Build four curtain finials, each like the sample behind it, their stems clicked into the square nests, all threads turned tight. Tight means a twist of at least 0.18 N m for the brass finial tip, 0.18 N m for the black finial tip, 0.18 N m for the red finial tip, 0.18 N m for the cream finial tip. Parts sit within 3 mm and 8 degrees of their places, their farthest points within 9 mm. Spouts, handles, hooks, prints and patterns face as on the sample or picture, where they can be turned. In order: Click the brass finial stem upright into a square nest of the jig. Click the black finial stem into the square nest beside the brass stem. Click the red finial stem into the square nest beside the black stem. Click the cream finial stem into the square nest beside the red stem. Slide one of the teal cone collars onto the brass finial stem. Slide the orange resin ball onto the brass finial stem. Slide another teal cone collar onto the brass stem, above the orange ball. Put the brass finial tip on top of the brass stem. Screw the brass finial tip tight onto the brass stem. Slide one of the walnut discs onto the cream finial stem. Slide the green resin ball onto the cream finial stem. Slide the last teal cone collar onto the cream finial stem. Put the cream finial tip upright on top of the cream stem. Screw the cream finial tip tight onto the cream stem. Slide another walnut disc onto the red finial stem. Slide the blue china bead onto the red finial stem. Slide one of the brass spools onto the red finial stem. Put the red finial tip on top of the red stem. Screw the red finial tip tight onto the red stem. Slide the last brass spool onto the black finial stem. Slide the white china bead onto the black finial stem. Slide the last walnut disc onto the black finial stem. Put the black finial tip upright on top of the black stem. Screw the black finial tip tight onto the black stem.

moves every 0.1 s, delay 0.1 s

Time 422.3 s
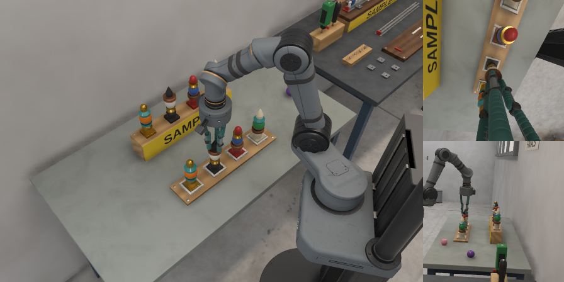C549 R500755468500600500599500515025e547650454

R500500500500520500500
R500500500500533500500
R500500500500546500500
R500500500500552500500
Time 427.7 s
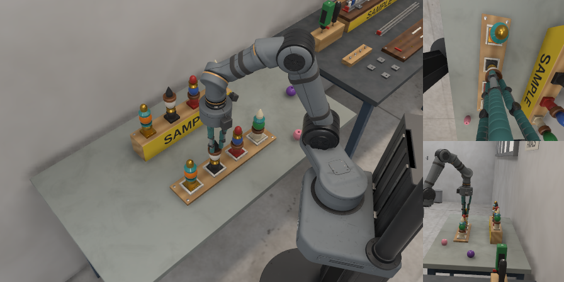C549 R500756468499600500401499517025e549651456

R500500500500553500500
R500500500500553500500
R500500500499554500500
R500500500499554500500
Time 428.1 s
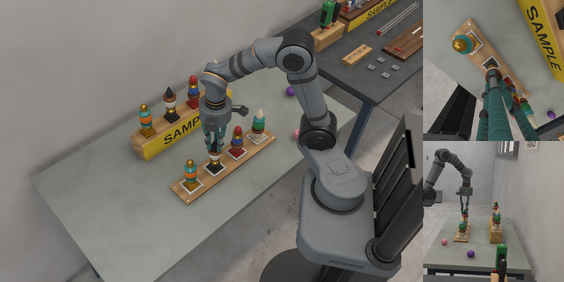C549 R500756468500600501444499583025e548651456

R500500500500554500500e500501501
R500500500500554500500
R500500500499554500500
R500500500499554500500
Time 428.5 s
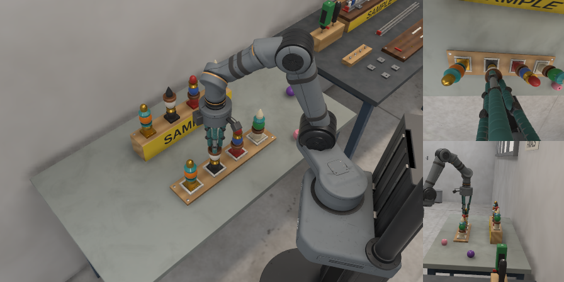C549 R500756468500600501512499599025e548651456

R500500500500553500500
R500500500500553500500
R500500500500554500500
R500500500500554500500
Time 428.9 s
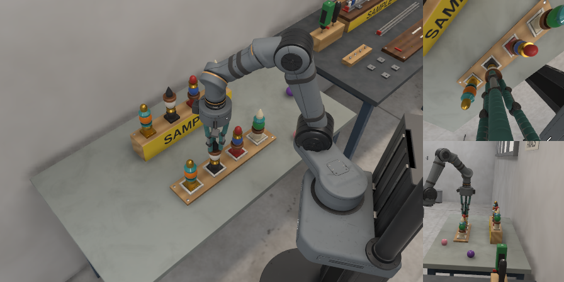C549 R500756468500600500586500551025e547650455

R500500500499553500500
R500500500499554500500
R500500500500554500500
R500500500500553500500
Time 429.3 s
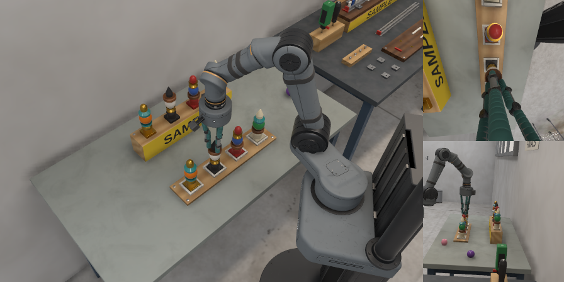C549 R500756468500600500596500472025e547649453

R500500500500553500500e499500500
R500500500499553500500
R500500500499554500500
R500500500500554499500
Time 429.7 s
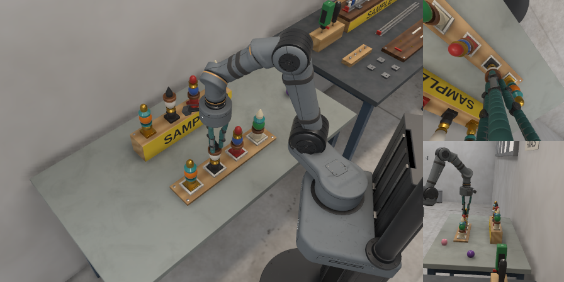C549 R500756468499600500547500412025e546649452

R500500500500550499500
R500500500500531500500
R500500500500511500500
hold
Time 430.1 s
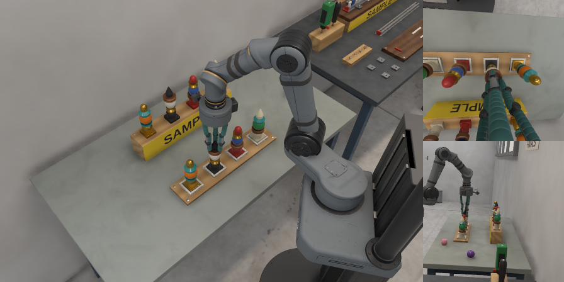C549 R500756468500600500490500400025e545648451

hold
R500500500500487500510
R500500500500473500507
R500500500500461500500
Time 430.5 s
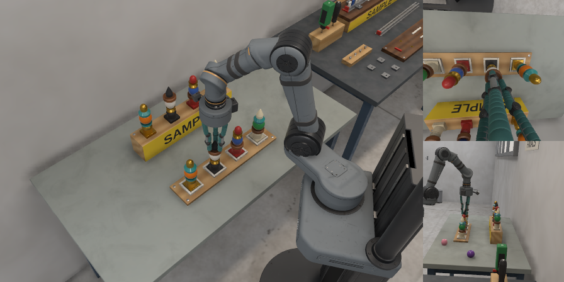C549 R500756468500600500497500400026e545648451

R500500500500452500500
R500499500500447500500
R500499500500446500500
R500500500500447500500
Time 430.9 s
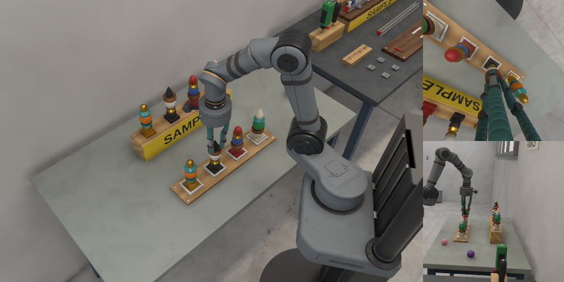C549 R500755468500600500569500427032e546649453

R500501500500446500500
R500500500499446500500
R500500501499446500500e505503506
R500500501500447501500
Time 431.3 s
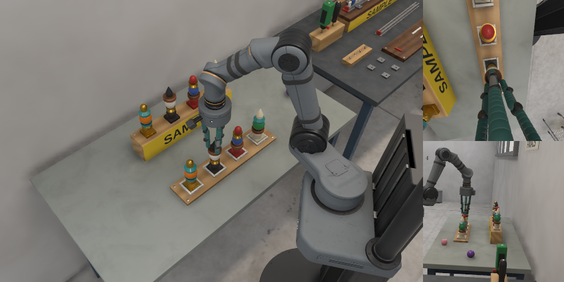C549 R500756468501600500600499500032e547650454

R501500500500447501500
R500500499500447500500
R500500499500446500500
R500500501500446500500
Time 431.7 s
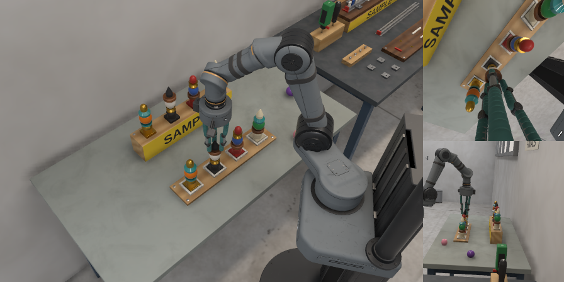C549 R500756467500600500569500573032e548650455

R500499501500447500500
R500500500500447500500
R500500500500447500500
R500500500500446500500
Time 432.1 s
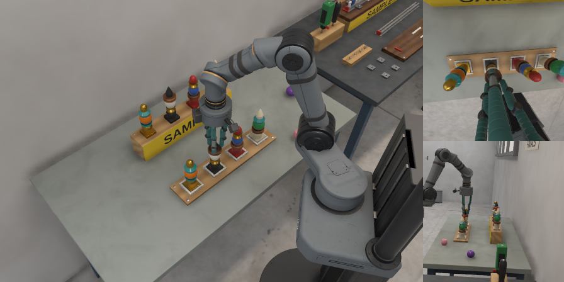C549 R500756468500600500495500600032e549651456

R500500500500446500500
R500500500500446500500
R499500500500446500500
R499500500500447500500
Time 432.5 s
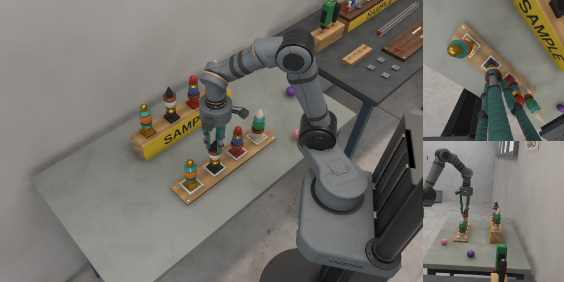C549 R500755468500600500424500565032e549651456

R500500500500447500500
R501500500500446500500
R500500500500446500500
R500500500500447500500
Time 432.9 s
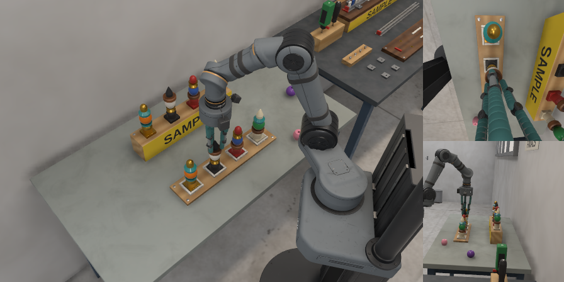C549 R500755468500600500401500489032e549652457

R500500500500450500500
R500500500500469500500
R500500500500489501500
hold
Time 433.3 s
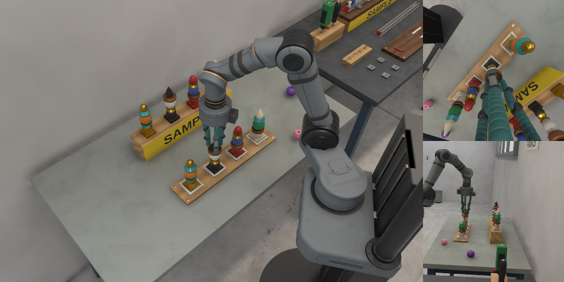C549 R500755468500600500423500437032e549652457

hold
R500500500500512499489
R500500500500526499500
R500500500500540500500e501501501
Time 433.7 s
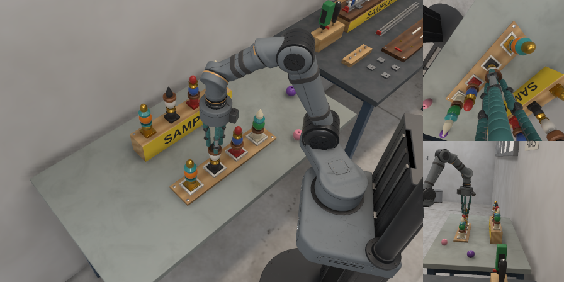C549 R500755468500600500416500447031e549652457

R500500500500549500500
R500500500500552500500
R500500500500554500500
R500500500500554500494
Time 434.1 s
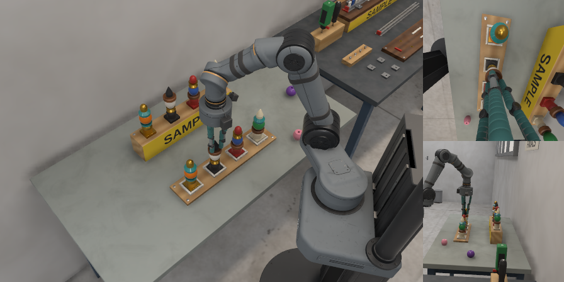C549 R500755468499600500400499507025e549652457

R500500500500554499500
R500500500500554499500
R500500500500554500500
R500500500500553500500
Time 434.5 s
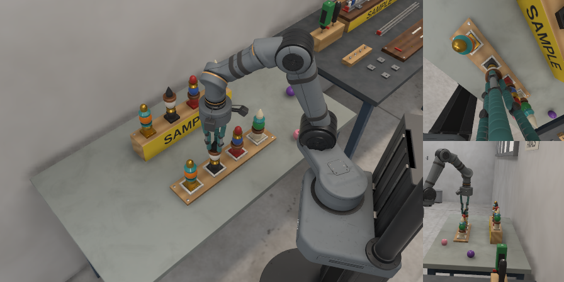C549 R500756468500600500445500583025e548651456

R500500500500553500500e500501501
R500500500500553500500
R500500500499551500500
R500500500499539500500
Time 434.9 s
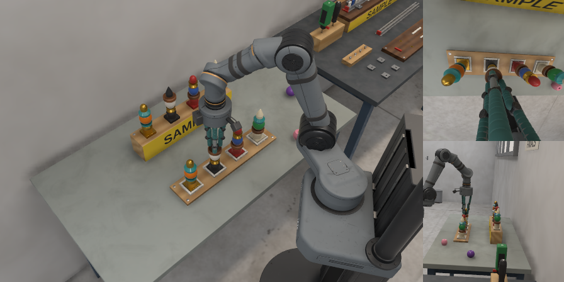C549 R500756468500600501521499598025e548651456

R500500500500525500500
R500500500500519500500
R500500500500518500500
R500500500500517500500
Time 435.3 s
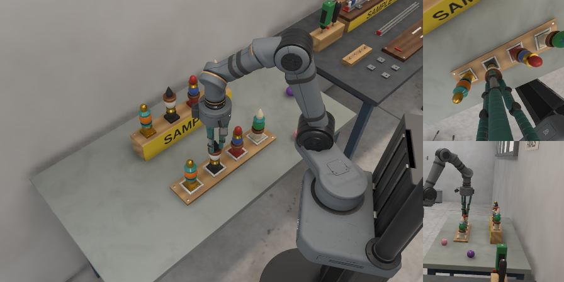C549 R500756468500600500558500582025e548650455

R500500500500520500500
R500500500500532500500
R500500500500546500500
R500500500500552500500
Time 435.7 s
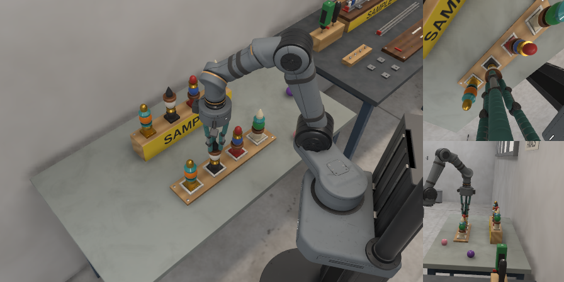C549 R500756468500600500581500558025e547650455

R500500500500553500500
R500500500500554500500
R500500500500554500500
R500500500500553500500e500500500
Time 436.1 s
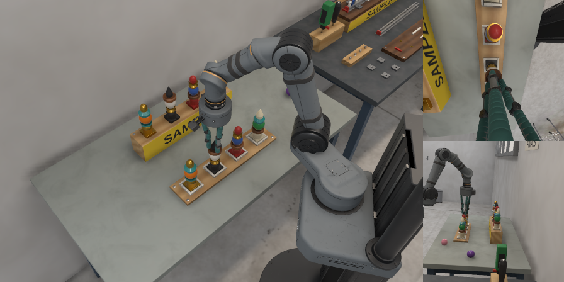C549 R500756468500600500596500472025e547649453

R500500500500553500500
R500500500500553500500
R500500500500553500500
R500500500500554500500
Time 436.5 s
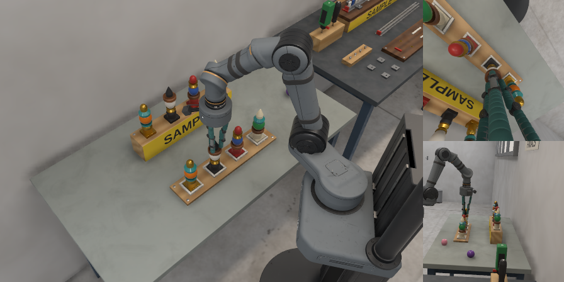C549 R500756468500600500547500412025e546649452

R500500500500551500500
R500500500500500500500
hold
hold
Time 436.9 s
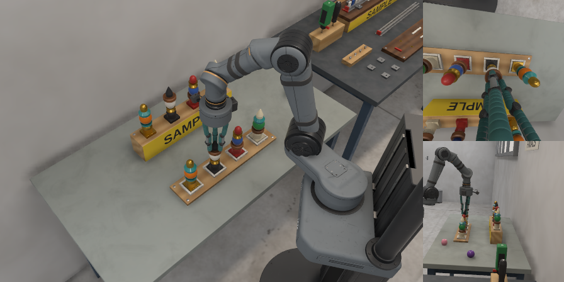C549 R500756468500600500517500401025e546649452

hold
hold
R500500500500498500510
R500500500500487500506
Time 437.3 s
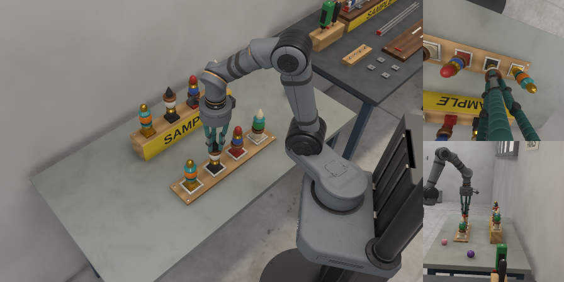C549 R500756468500600500519500402025e546649452

R500500500500475500500
R500500500500465500500
R500500500500459500500
R500500500500457501500
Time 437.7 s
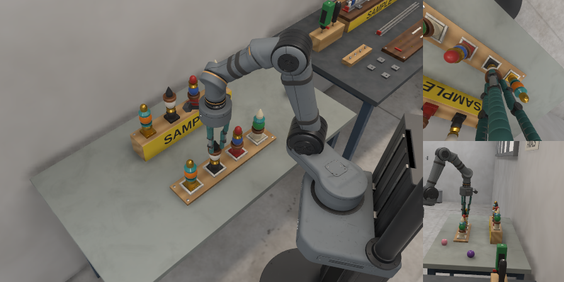C549 R500756468500600500563500423031e546649452

R500500500500456501500
R500500500500455500500
R500500500500456500500
R500500500500456500500
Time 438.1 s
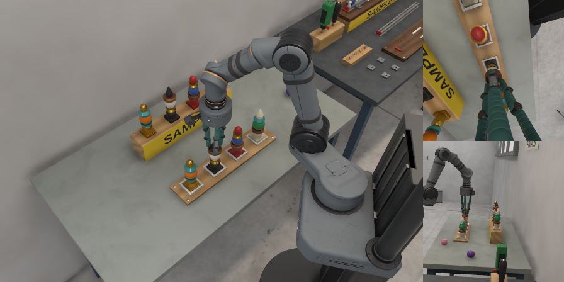C549 R500756468499600500598500479031e547649453

R500500500500456500500
R500500500500456500500
R500500500500459500500
R500500500500475500500
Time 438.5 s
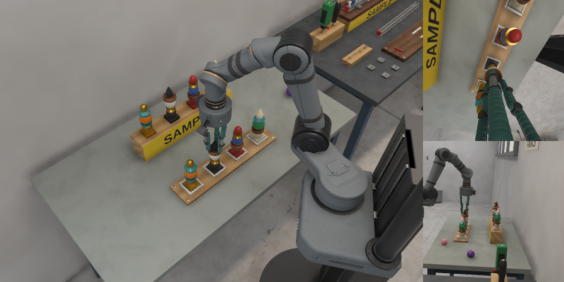C549 R500756468500600500591500542031e547650454

R500500500500491500500
hold
hold
R500500500500502500482
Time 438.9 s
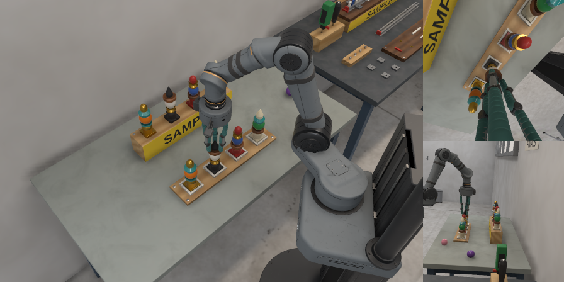C549 R500756468500600500587500550031e547650454

R500500500500506500500
R500500500500516500500
R500500500500525500500e502501502
R500500500500530500500
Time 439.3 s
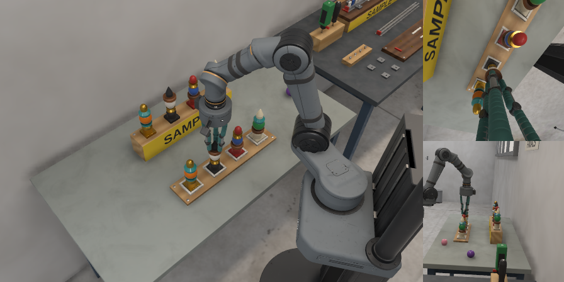C549 R500756468500600500596500529025e547650455

R500500500500531500500
R500500500500531500500
R500500500500530500500
R500500500500524500500
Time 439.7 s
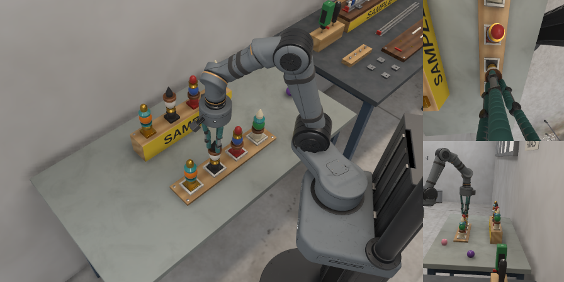C549 R500756468500600500599500485025e547650454

R500500500499516500500
R500500500499512500500
R500500500500512500500
R500500500501511500500
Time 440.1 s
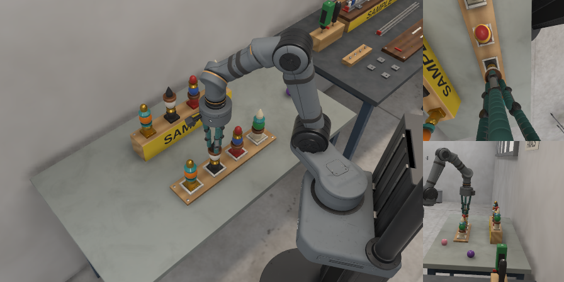C549 R500756468500600499595500468025e547650454

R500500500500512500500
R500500500500520500500
R500500500500526500500
R500500500500519500500
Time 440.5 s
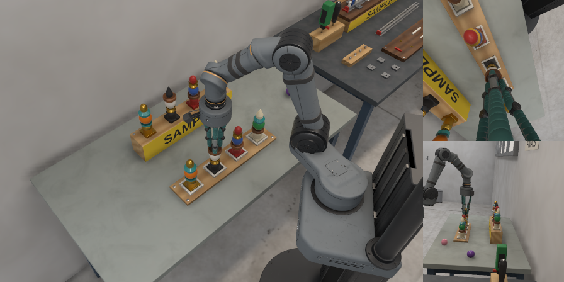C549 R500756468500600500582500442025e547649453

hold
hold
R500500500500501500535
hold
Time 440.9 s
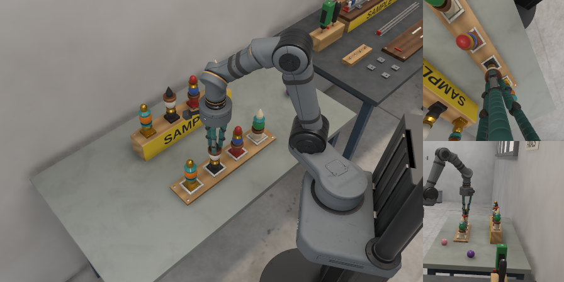C549 R500756468499600500578500437026e547649453

hold
hold
hold
hold
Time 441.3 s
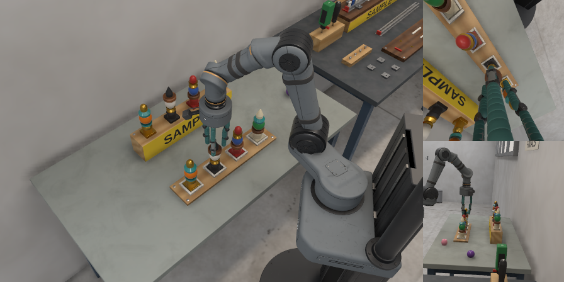C549 R500756468499600500578500437058e547649453

hold
hold
R500497500
R501486500
R502473498
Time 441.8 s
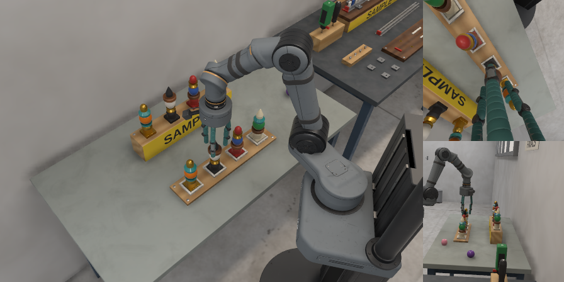C549 R500755468500600500578500437060e548649453

R508464491
R515462483
R518469479
R518480480
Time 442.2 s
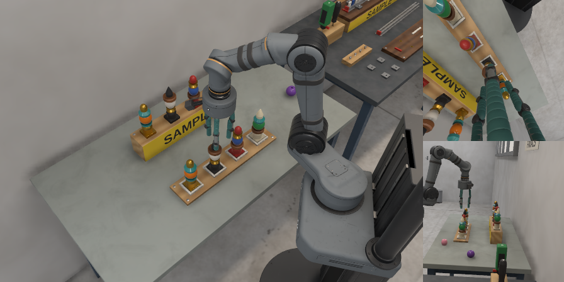C549 R504739463499600500578501437060e560646448

R511491488
R504498496
hold
hold
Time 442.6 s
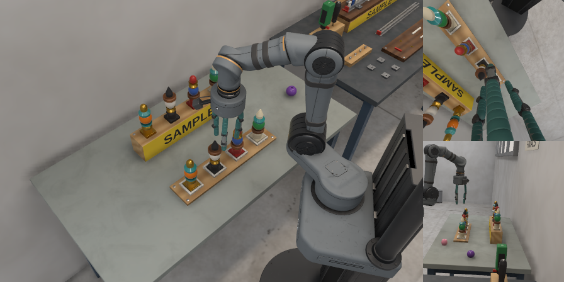C549 R508736459499600500578501437060e564645446

hold
hold
hold
hold
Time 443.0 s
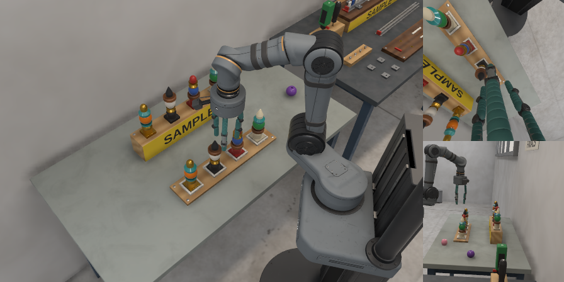C549 R508736458499600500578501437060e564646446

hold
hold
hold
hold
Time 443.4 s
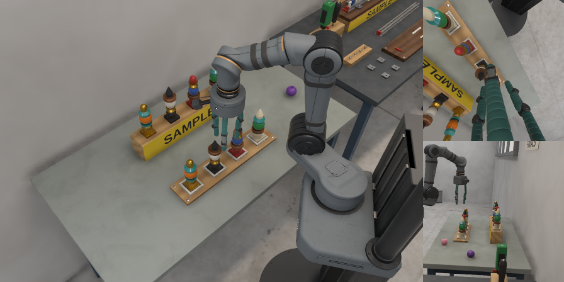C549 R508736458499600500578500437060e564646446

done
